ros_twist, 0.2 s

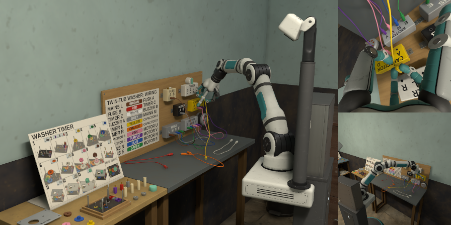R 619 -503 240, 56 -13 -82, 81 -10 57, 19, tips 0 -17 133, 113 -36 129, 11 15 133, -11 13 133, -113 -37 129. Base. Camera -268 1811 721, 42 -88 -22, -90 -43 0

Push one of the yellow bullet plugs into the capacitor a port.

twist: {linear: {x: -0.029, y: 0.004, z: -0.148}, angular: {x: -0.41, y: 0.32, z: -0.04}}
gripper: {position: 0.004}
thumb: {thumb_x: 0.000, thumb_y: 0.000, thumb_z: 0.000}
index: {index_x: 0.000, index_y: 0.000, index_z: 0.000}
middle: {middle_x: 0.000, middle_y: 0.000, middle_z: 0.000}
ring: {ring_x: 0.000, ring_y: 0.000, ring_z: 0.000}
little: {little_x: 0.000, little_y: 0.000, little_z: 0.000}
cmd_vel: {linear: {x: 0.000, y: 0.000}, angular: {z: 0.00}}
